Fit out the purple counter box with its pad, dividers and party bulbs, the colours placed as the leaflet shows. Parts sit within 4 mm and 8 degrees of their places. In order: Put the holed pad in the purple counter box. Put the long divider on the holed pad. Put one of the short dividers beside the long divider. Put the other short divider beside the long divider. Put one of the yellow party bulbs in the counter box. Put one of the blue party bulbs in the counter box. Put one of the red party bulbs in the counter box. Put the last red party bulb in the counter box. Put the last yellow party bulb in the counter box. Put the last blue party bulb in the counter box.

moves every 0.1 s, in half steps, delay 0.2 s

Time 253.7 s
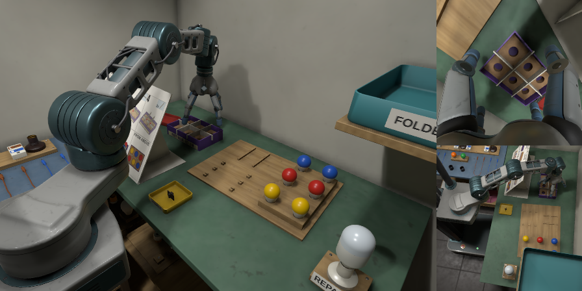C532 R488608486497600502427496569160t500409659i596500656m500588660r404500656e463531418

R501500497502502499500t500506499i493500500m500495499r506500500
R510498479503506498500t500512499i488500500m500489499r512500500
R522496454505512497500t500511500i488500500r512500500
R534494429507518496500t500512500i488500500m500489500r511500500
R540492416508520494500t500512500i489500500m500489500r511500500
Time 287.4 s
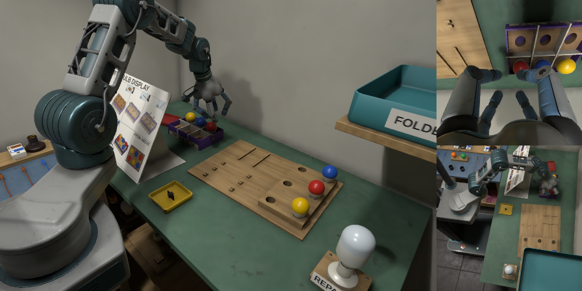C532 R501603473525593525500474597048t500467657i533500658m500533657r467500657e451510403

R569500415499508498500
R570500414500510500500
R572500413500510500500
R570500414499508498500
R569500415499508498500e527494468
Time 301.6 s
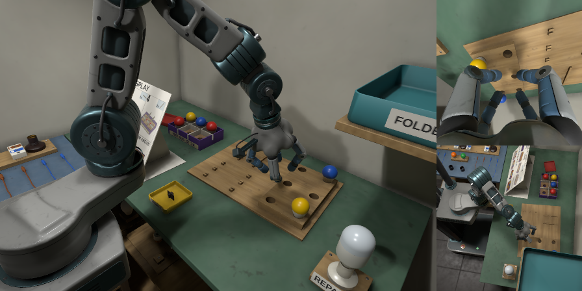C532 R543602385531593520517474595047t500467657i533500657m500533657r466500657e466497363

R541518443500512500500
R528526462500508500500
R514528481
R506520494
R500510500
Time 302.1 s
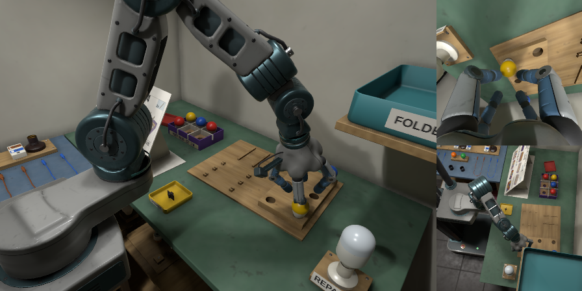C532 R554606370533593517527474593047t500467657i533500657m500533657r466500657e477499356

hold
hold
hold
hold
R501524502t500497500i502500500m500503500r498500500
R501546504
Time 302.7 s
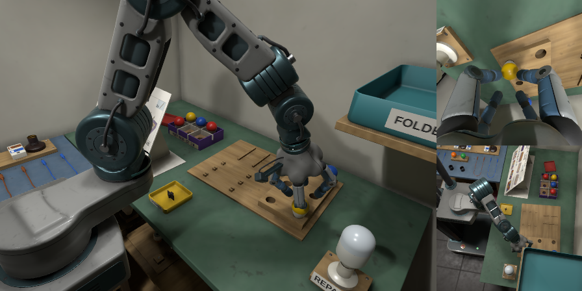C532 R555608370533593517527474593047t500467657i533500657m500533657r466500657e479500356

R499552503t500498500
R501540502
R500522500
hold
hold
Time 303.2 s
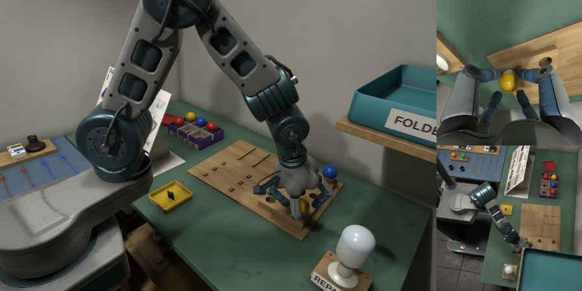C532 R555618371533593517527474593052t500464657i535500658m500536657r465500657e485503356

hold
Rt500504500i495500500m500496500r504500500
hold
Rt500504500i495500500
Rt500504500i495500500m500496500r504500500
Rt500504500i495500500m500496500r504500500
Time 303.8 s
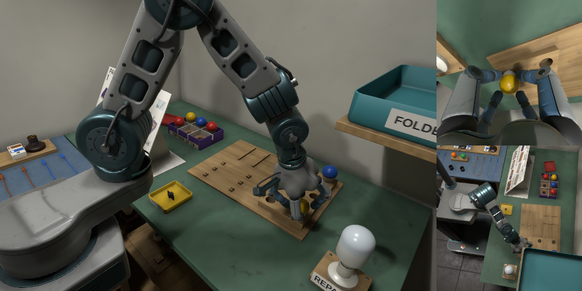C532 R555618371533593517527474593046t500468657i531500658m500533657r468500657e486503356

Rt500504500i495500500m500496500
Rt500499500i500500499m500496500r499500500
Rt500503499i494500498m500496499r505500499
Rt500508497i487500495m500490496r512500496
Rt500512495i481500492m500484493r519500492
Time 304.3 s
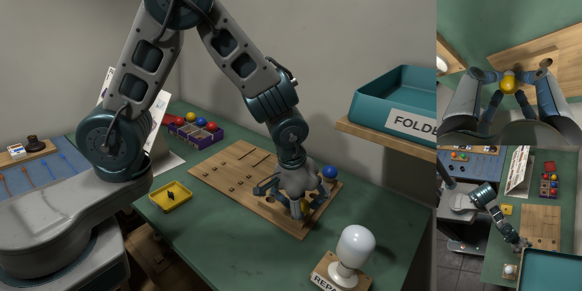C532 R555618371533593517527474593040t500470658i529500658m500529658r469500658e486503356

R500488500t500512495i481500492m500483492r519500492
R500468500
R498444501499498498500t500510496
R494426502499494498500
R478426522499490498500
R457444548498486497500
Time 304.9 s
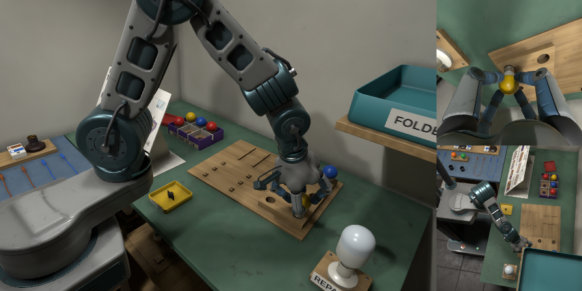C532 R555612371533593517526474593036t500473657i526500657m500528657r471500657e482501356

R439470575498484497500
R431494587498486497500
R432506592499486498500
R434506595497486499500
R436504598498484501500e461502538
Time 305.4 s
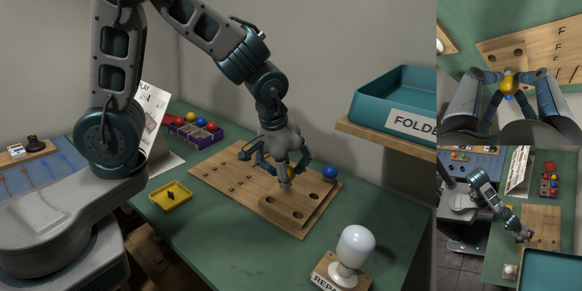C532 R543600384534592519515475596036t500473657i526500657m500528657r471500657e465496361

R439502599498484504500
R440500601498484504500
R443498601498484504500
R444496600499482503500
R443496601501482504500
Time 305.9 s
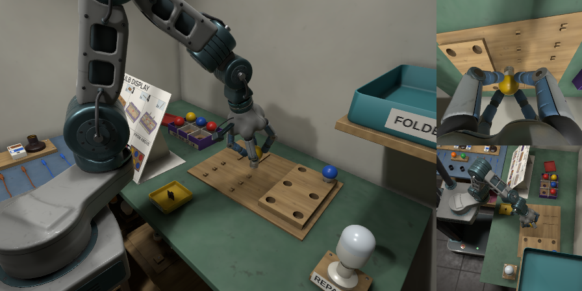C532 R526601410530593522502477597036t500473657i526500657m500528657r471500657e456497370

R444496600499482506500
R443498601498482504500
R443498601499482503500
R443498601501484504500
R442496599501484504500
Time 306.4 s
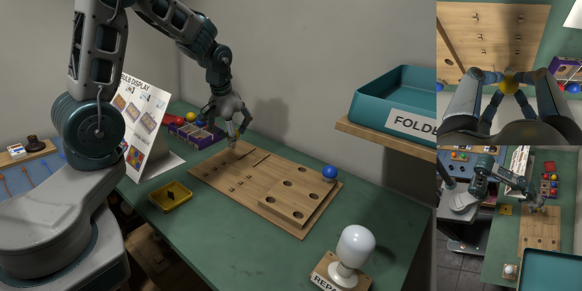C532 R511600436523594524487478597036t500473657i526500657m500528657r471500657e452498380

R439496599499484503500
R434496595499484503500
R430494593501484502500
R428494590501484502500
R424492587500484500500
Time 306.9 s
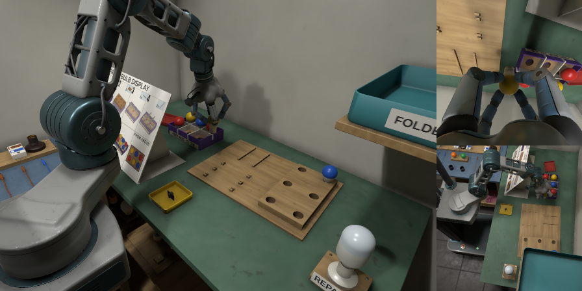C532 R495599462516595526474479594036t500473657i526500657m500528657r471500657e450503392

R429506577498486501500
R439528560492490503500
R458548538487494506500
R478556517484496508500
R495550503486498507500
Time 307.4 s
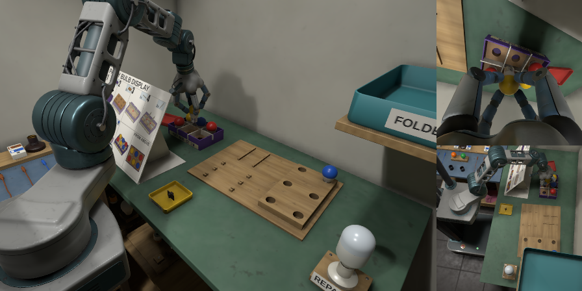C532 R477601482512596525463481591036t500473657i526500657m500528657r471500657e445509405

R502538499491500504500m499484493r519500492
R500522500495500503500m499484493
R500508500498500501500m499484493
R502502499m499484493
Rm499484493
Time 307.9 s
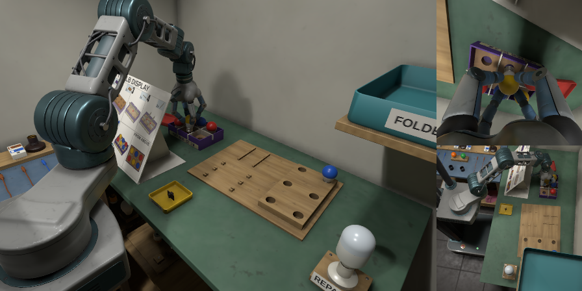C532 R474612484506599514462489592036t500473657i526500657m500528657r471500657e448518413

Rm499484493
Rm498484493
Rm498484493
Rm498484493
Rm498484492
R500500500m498484492
R498506501501500497500m498484493
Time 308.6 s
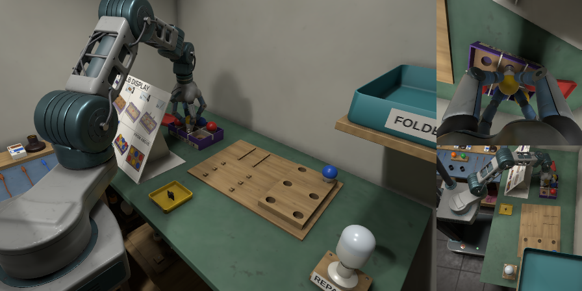C532 R474612484506599514462489592036t500473657i526500657m500528657r471500657e448518413

R499514503t500509496m498484493
R498514504501500497500m498484493
R502510503m498484493
R502506503m498484493
R503506505502500499500m498484493
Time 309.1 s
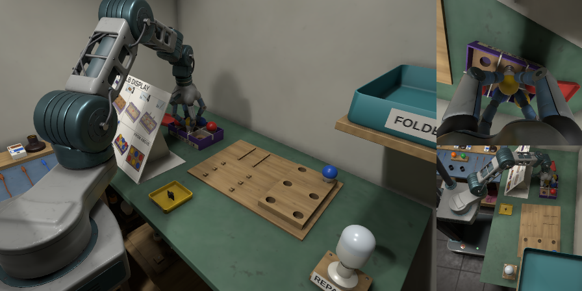C532 R474615485508599514462490592036t500473656i526500657m500528656r471500657e447519414

R500508500508500497500m498484493r519500491
R497510492516500494500m498484493e482480483
R493510486523500492500m498484493
R491510482525500488500m498484493r518500492
R496506486518500491500m498484493
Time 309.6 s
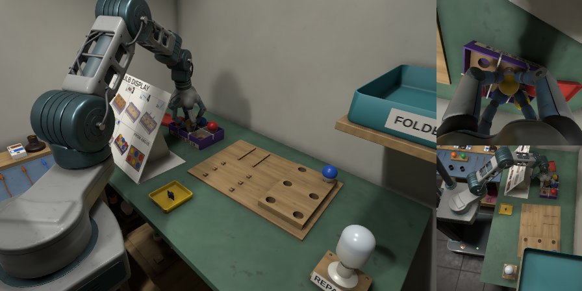C532 R474617485511597522462484591036t500473656i526500657m500528656r471500657e446518413

Rm498484493
Rt500509497m498484493
R500500500m498484493
Rm498484493
Rm498484493
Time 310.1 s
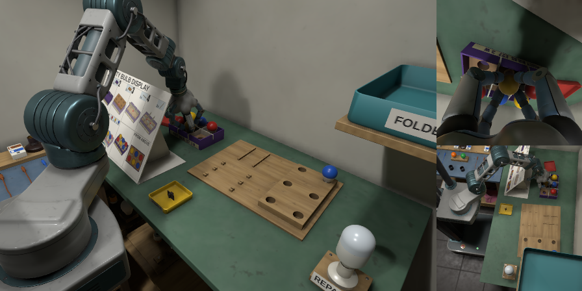C532 R473618483516594532461476589036t500473657i526500657m500528656r471500657e442513409

Rm498484493r519500492
Rt500505498i491500496m499492497r510500496
Rt500500499i499500500m500500499r499500500
Rt500498500i502500500m500502500r498500500
Rt500496500i504500500m500503500r497500500
hold
Ri504500500
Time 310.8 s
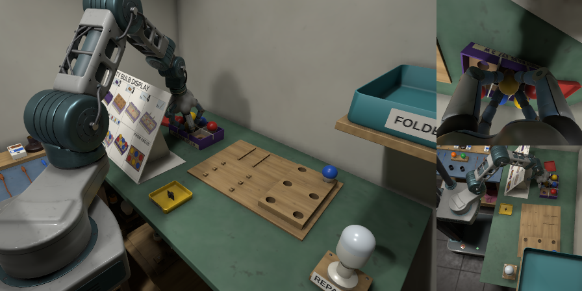C532 R473618483515594532461477589040t500471657i528500658m500530656r469500657e442513409

R498486497t500498500i503500500
R496464491m500501500
R502440484500504500500t500499501m500501501
R512426482500510500500i501500500m500501501
R537436473500516500500m500501501
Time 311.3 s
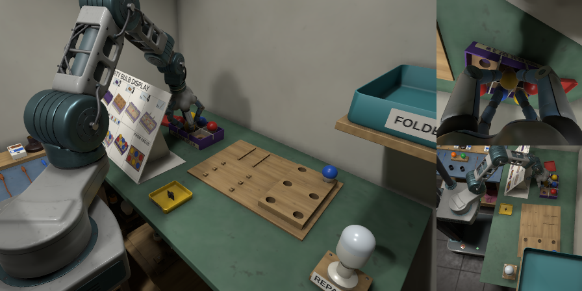C532 R473613482516594532461476589046t500467657i533500658m500532657r467500657e441511407

R568462457500516500500
R592486443500516500500
R599498439503516501500
R596500438502516499500r499500501
R594498439500516500500
